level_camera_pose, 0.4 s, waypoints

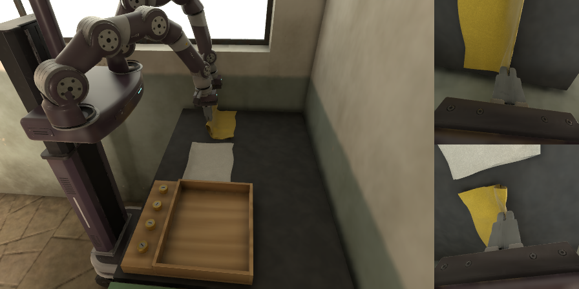R -46 603 987, 12 99 2, -99 11 12, 2. L -28 601 1145, 8 100 3, -99 8 12, 3. Base. Camera 687, -1 61 80, 100 2 0
R488651497512599502401511512002 L493650536508600503401508512003 B500500500

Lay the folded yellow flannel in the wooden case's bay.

R511619490515598510402514511005 L515618530501600500401501511005
